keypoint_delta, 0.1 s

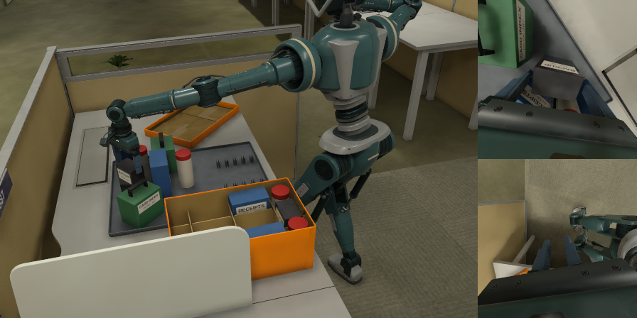R 419 630 1889, 0 100 1, 60 1 -80, 26. L -423 813 1284, -1 100 -1, -76 0 65, 104. Base. Camera 949, -2 53 85, 100 4 0

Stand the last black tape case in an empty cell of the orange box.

R500500500 L500510500500500500500500500 B500500500
